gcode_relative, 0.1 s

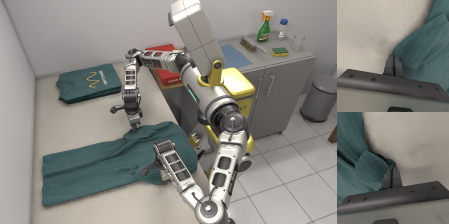R 333 -174 797, 1 0 -100, 0 -100 0, 4. L 290 158 794, 0 0 -100, 0 -100 0, 4. Base. Camera 472 742 1748, -24 -69 -68, -94 33 -1

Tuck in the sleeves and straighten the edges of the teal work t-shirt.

T1 G91 G1 X0.0 Y2.1 Z0.0 A0.0 B0.0 C0.0 S6.3
T2 G91 G1 X-0.1 Y-1.8 Z0.4 A0.0 B0.0 C0.0 S0.0
